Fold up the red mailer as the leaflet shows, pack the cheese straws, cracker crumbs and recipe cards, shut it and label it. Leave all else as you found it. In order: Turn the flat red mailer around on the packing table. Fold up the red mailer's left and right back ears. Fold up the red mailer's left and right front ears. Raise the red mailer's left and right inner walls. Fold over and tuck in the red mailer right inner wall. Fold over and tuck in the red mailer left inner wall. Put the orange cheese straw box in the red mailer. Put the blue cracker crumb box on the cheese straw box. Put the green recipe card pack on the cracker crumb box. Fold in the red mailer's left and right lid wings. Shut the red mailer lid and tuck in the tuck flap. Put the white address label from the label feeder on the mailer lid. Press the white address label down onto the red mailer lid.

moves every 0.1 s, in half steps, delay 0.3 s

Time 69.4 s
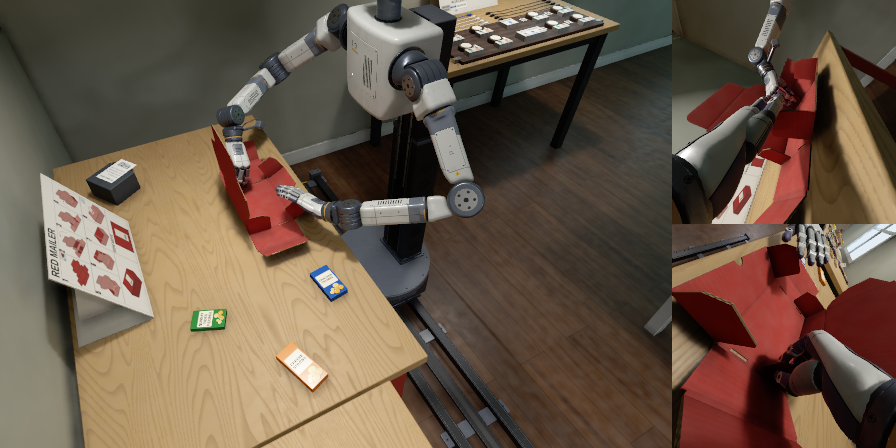C545 R412752560479597489545499410000t517542623i522555626m501552624r490543556l478542551e439698661 L463751512434575507550550429029t556396574i527357597m504346602r482355597l460377585e584706481

L464508488515514476500t499500501
L463508490516516474500t499500502
L467510490514514478500
L471512491513514480500t501502503
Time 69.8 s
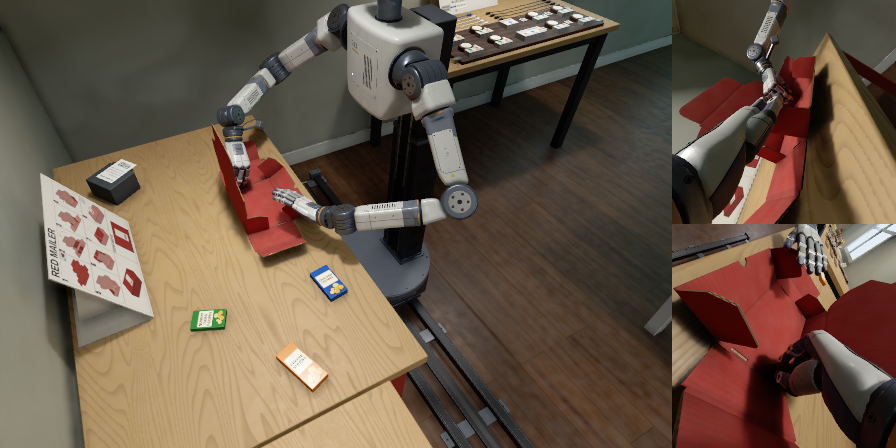C545 R412752560478597489544499410000t517542623i522556626m501552624r490543556l478542551e439698661 L460753512438578512549551429029t555395573i527357597m504346602r482355597l460377585e578708481

L472516492512512481500t501502503
L472518492511512479500t501503504
L474522493511512479500
L473526495511514479500t501503504
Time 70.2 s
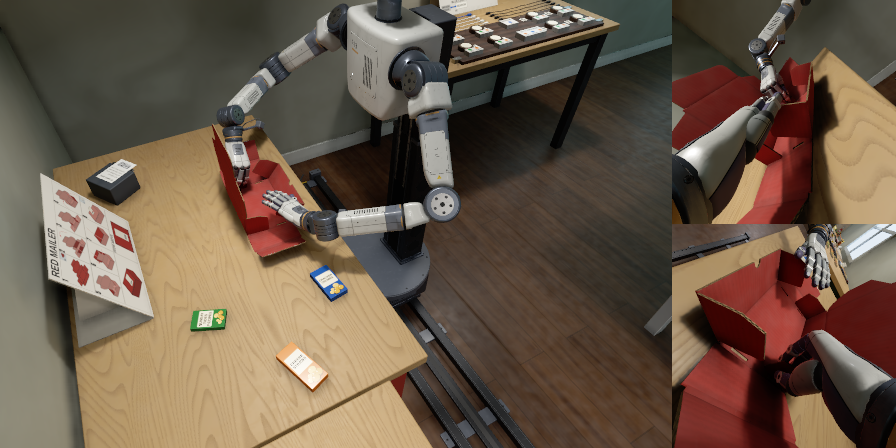C545 R412752560478597489544499410000t517542623i522556626m501552624r490543556l478542551e439698661 L454753511452584527549551430028t554394573i527357597m504346602r482355597l460377585e566708477

L475528496510514480500t502503504
L476530499510512480500t502503504
Rt504525488i498487495 L481530501508510484500t502503505
L487530504506510488500
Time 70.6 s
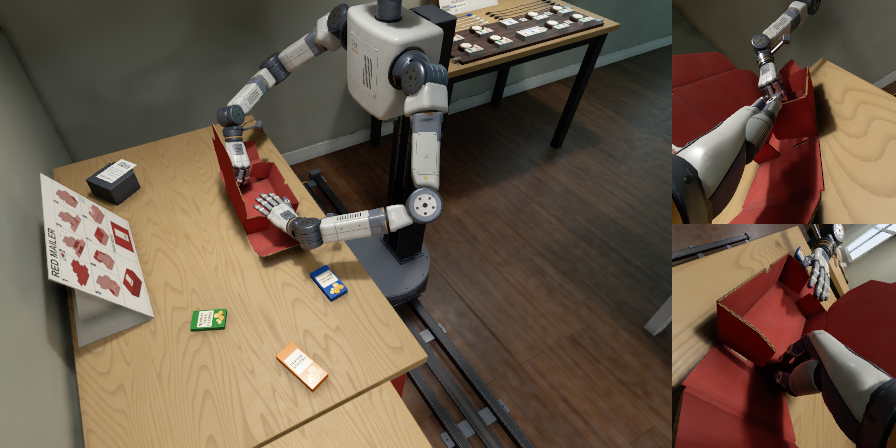C545 R412752560478597489544499410000t517542623i522556626m501552624r490543556l478542551e439698661 L450755510467586539550551430028t554395573i527357597m505346602r482355597l460377585e554708478

L493528505502506492500
L497524505498504495500t502504505
L503522504497502496500
Lt505505504l499501501
